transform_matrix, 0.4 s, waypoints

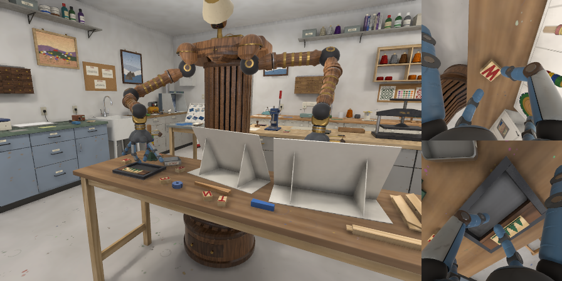R 599 -219 867, 0 0 -100, 100 2 0, 19, tips 0 -20 179, 145 0 159, 0 19 179, -146 0 157. L 320 671 880, 4 -4 -100, 58 82 0, 61, tips 0 40 179, 143 0 160, 0 -41 179, -145 0 159. Base. Camera 1493 707 1236, -87 -46 -20, -47 88 0
right matrix: -0.019 1.000 0.003 0.599 1.000 0.019 -0.003 -0.219 -0.003 0.003 -1.000 0.867; gripper: 0.019; thumb: 0.000 -0.020 0.179; index: 0.145 0.000 0.159; middle: 0.000 0.019 0.179; ring: -0.146 0.000 0.157
left matrix: -0.816 0.576 0.044 0.320 0.575 0.817 -0.037 0.671 -0.057 -0.004 -0.998 0.880; gripper: 0.061; thumb: 0.000 0.040 0.179; index: 0.143 0.000 0.160; middle: 0.000 -0.041 0.179; ring: -0.145 0.000 0.159
base: 0.000 0.000 0.000

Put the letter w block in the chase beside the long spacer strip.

right gripper: 0.020; thumb: 0.000 -0.019 0.179; index: 0.147 0.000 0.157; ring: -0.146 0.000 0.158
left matrix: -0.820 0.571 0.042 0.321 0.570 0.821 -0.029 0.671 -0.051 0.001 -0.999 0.834; index: 0.147 0.000 0.156; middle: 0.000 -0.040 0.179; ring: -0.146 0.000 0.157
